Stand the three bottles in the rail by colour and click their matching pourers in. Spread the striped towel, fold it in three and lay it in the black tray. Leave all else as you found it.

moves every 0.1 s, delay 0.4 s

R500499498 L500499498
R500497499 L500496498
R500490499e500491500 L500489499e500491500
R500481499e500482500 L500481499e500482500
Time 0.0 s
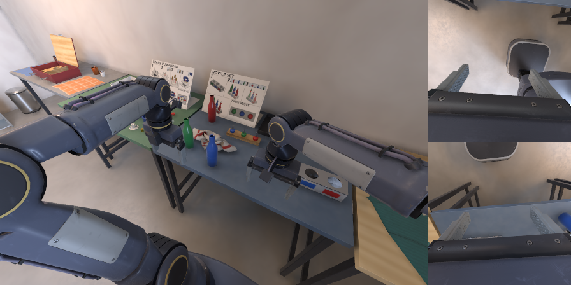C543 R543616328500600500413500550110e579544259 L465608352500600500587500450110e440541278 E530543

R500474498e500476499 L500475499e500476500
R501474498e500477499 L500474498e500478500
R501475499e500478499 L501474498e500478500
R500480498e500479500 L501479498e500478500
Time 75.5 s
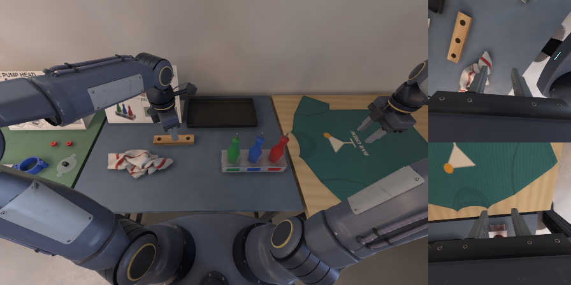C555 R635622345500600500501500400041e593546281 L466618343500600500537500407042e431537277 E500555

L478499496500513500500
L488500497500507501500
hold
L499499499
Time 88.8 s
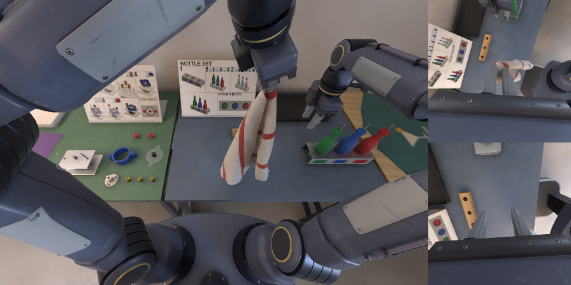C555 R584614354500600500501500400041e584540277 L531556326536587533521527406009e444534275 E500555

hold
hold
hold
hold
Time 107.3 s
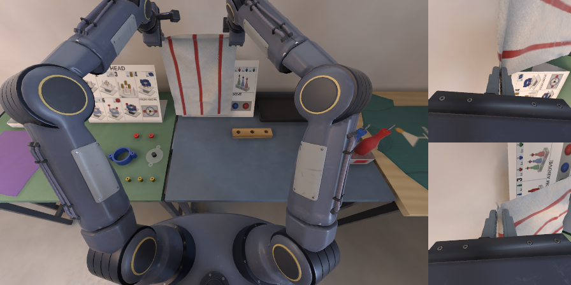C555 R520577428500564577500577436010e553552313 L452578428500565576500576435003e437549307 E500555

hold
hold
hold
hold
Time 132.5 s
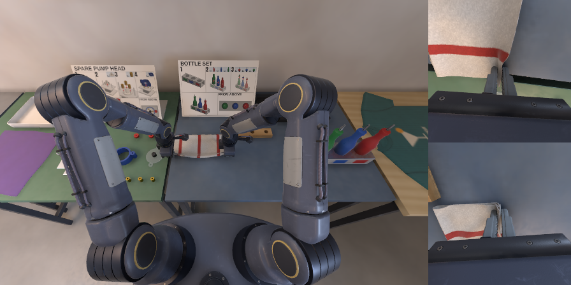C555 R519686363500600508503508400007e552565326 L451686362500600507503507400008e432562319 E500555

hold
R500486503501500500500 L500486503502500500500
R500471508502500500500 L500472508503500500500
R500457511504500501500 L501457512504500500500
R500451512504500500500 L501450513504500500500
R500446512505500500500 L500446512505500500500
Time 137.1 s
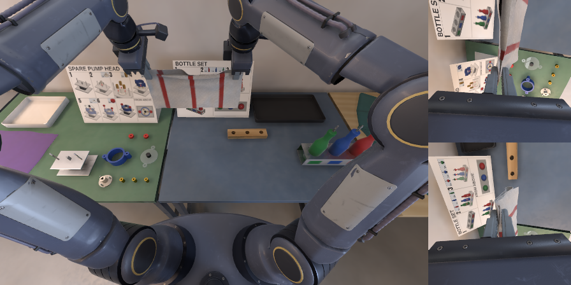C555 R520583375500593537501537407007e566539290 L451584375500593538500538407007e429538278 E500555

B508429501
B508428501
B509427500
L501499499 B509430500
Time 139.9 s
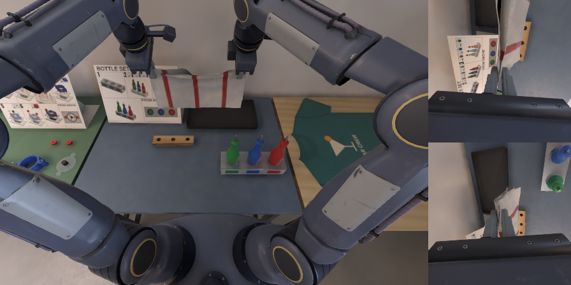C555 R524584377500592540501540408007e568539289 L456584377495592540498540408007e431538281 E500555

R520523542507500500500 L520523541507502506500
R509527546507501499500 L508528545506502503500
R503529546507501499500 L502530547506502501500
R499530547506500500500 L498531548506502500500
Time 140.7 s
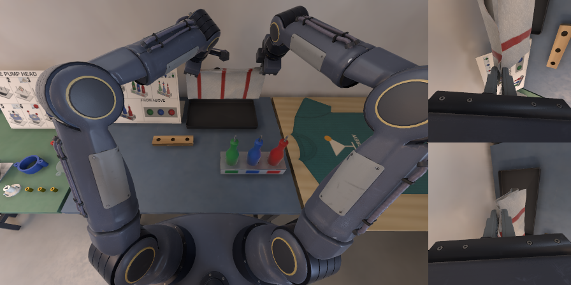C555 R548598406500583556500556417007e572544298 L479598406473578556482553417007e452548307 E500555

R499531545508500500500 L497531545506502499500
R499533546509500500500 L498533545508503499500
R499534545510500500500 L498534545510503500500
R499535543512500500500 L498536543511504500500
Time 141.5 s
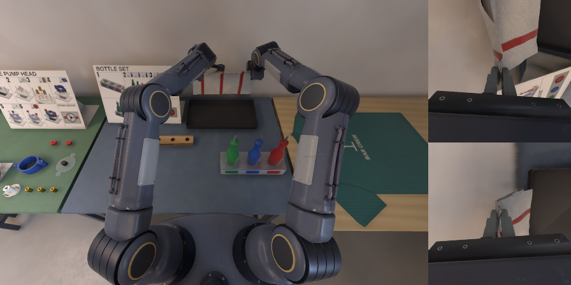C555 R548625445500572570500570428006e564569327 L480625444476567570477566429007e463576331 E500555

R499538495499500500500 L497538495499499500500
R498534477494500500500 L498533478495498500500
R498530466492500500500 L498529467492497500500
R499527462491500500500 L498528461491497500500
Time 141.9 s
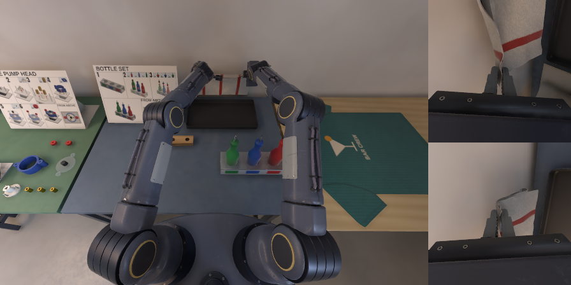C555 R548639458500561579501579439006e560586337 L480639458480558579474575439007e467595338 E500555

R500527461491500500500 L498528460491496500500e497482495
R499527460490500500500 L499527460491497500500
R499526461491501500500 L499526461491497500500
R499526461491501500500 L499525461492497500500
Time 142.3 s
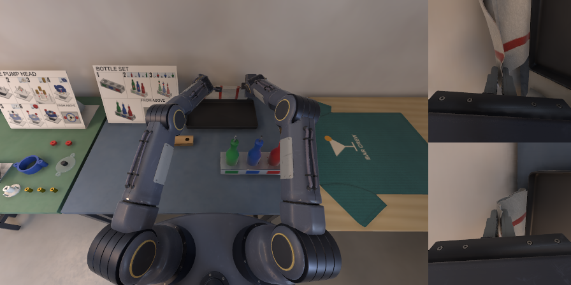C555 R548656454500565576501576435006e559587337 L479655454479561577475573436007e467595338 E500555

R499525463492500500500 L500525462493497500500
R500524465493500500500 L500524465493498500500
R500523467494500500500 L499523467493498500500
R499520470494500500500 L499520471494498500500
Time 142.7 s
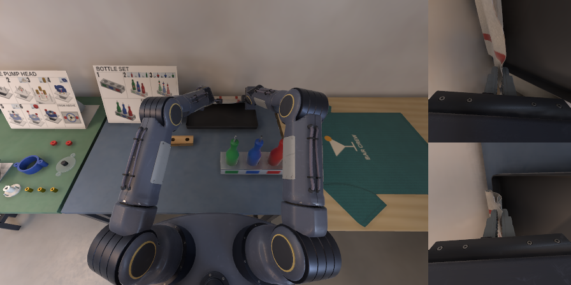C555 R548667438500574568500568426006e559580334 L479667438476570568478564426007e467587335 E500555

R499516475495500500500 L499517476496498500500
R500510485 L499510485
L500503493
R499500498499500500500 L500499498499500500500
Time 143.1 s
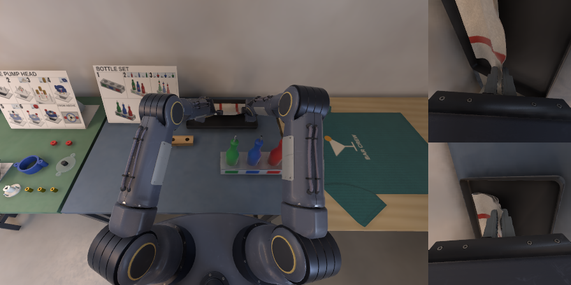C555 R548677424500580560500560420006e557576332 L479677424474576560481557420007e468583333 E500555

hold
hold
hold
hold
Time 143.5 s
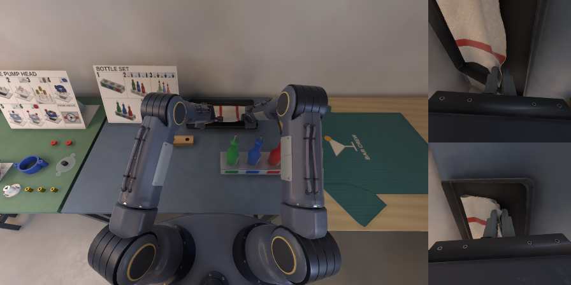C555 R548682418500582557500557418006e556575332 L479682417473578557482554418007e470582333 E500555

R500499499500500500520 L499499499500500500519
hold
hold
hold
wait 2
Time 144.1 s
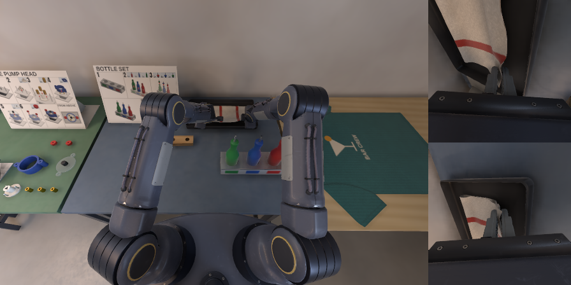C555 R548682418500583556500556417006e556575332 L479682417473578556482553417007e469582333 E500555

hold
hold
R499494494 L500495494
R499486486 L500487486
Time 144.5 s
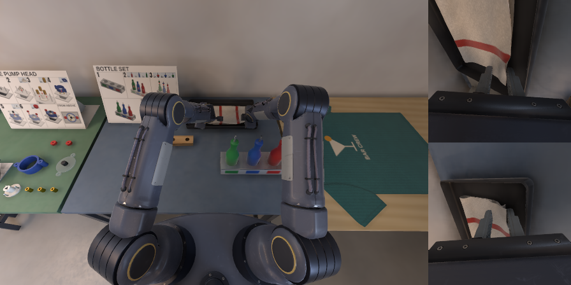C555 R548682418500583556500556417026e556575332 L479682417473578556482553417026e469582333 E500555

R499471482 L500471482
R499456486 L500455486
R500446490499500499500 L500446490499499500500
R500442491497500499500 L500442491497499500500
R500443490495500500500 L499443490496498500500
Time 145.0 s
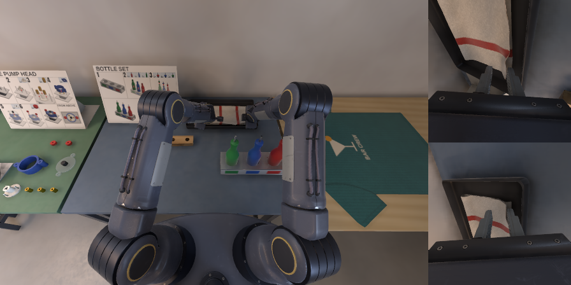C555 R548679414500583556500556417026e556572330 L479679414473578556482553417026e470579331 E500555

R499443490495500500500 L499443490495498500500
R500443489495500500500 L500443489495498500500
R499442489494499500500 L499442488494498500500
R500442489494500500500 L499443488495498500500
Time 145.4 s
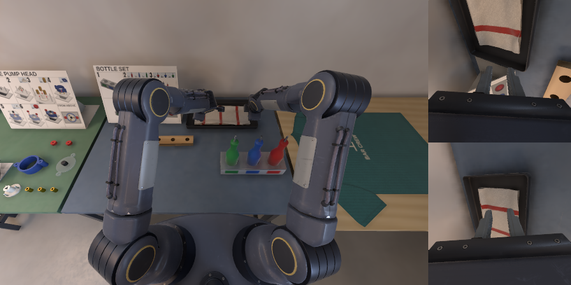C555 R548657410501584554500554416026e561560320 L479657410473580554483551416026e464565324 E500555

R499443489494500500500 L499444489495498500500
R499448489495500500500 L499448490495498500500
R499457491496500501500 L500456491496499500500
R500472494497500500500 L500472494497499501500
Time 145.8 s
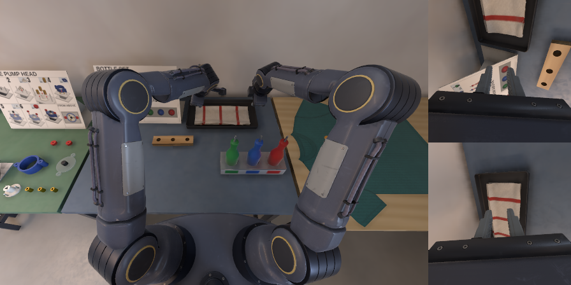C555 R548637407500588548501548412026e569551310 L479636406471583548485546412026e458556317 E500555

R499486497 L500486497
hold
L499500499
hold
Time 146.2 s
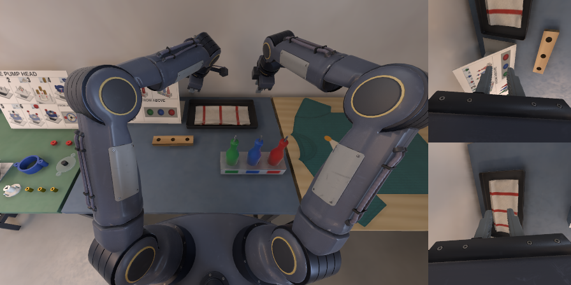C555 R548616403500591542500542409026e570547304 L479615403471586542487540409026e456552312 E500555

hold
hold
hold
hold
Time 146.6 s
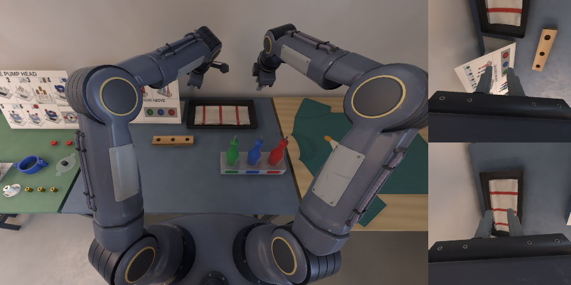C555 R548612402500591540501540409026e570547304 L479612402470586540487538409026e456551311 E500555

hold
R500499499
hold
hold
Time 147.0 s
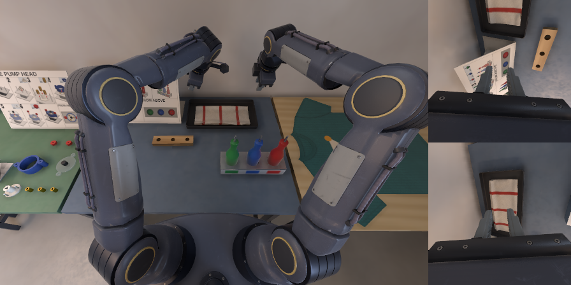C555 R548612402500591541501541409026e570547304 L479612402470586541487538409026e456551311 E500555

hold
hold
hold
hold
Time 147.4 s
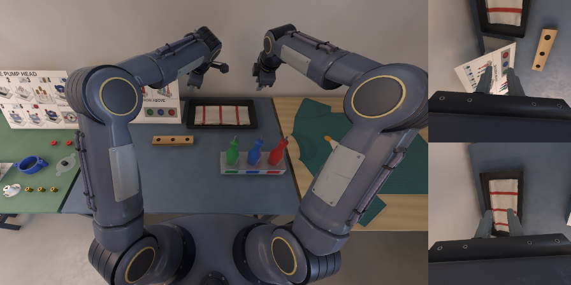C555 R548612402500591541501541409026e570547304 L479612402470586541487538409026e456551311 E500555

done
